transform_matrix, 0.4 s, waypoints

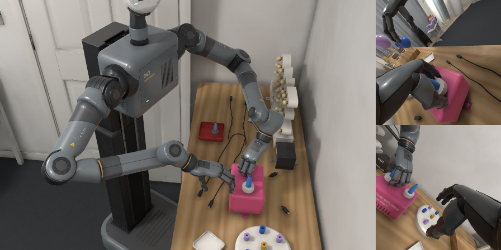R 480 -140 230, 33 7 -94, 82 48 32, 75, tips 16 1 123, 28 92 124, 6 92 125, -17 92 121. L 488 92 122, -2 1 -100, 9 100 1, 51, tips 17 -13 123, 27 -80 125, 6 -81 124, -16 -81 121. Base. Camera 890 -937 1284, -42 63 -66, 83 56 0
right matrix: -0.476 0.816 0.327 0.480 0.874 0.480 0.073 -0.140 -0.097 0.321 -0.942 0.230; gripper: 0.075; thumb: 0.016 0.001 0.123; index: 0.028 0.092 0.124; middle: 0.006 0.092 0.125; ring: -0.017 0.092 0.121
left matrix: -0.996 0.087 -0.016 0.488 0.087 0.996 0.013 0.092 0.017 0.012 -1.000 0.122; gripper: 0.051; thumb: 0.017 -0.013 0.123; index: 0.027 -0.080 0.125; middle: 0.006 -0.081 0.124; ring: -0.016 -0.081 0.121
base: 0.000 0.000 0.000

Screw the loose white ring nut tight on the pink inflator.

right matrix: -0.475 0.816 0.328 0.479 0.874 0.480 0.072 -0.140 -0.098 0.321 -0.942 0.230; thumb: 0.017 0.001 0.123; index: 0.027 0.092 0.124; ring: -0.016 0.092 0.121
left matrix: -0.713 -0.701 -0.008 0.487 -0.701 0.713 0.004 0.091 0.003 0.008 -1.000 0.122; gripper: 0.052; thumb: 0.017 -0.012 0.123; index: 0.026 -0.080 0.125
base: 0.000 0.000 -0.001
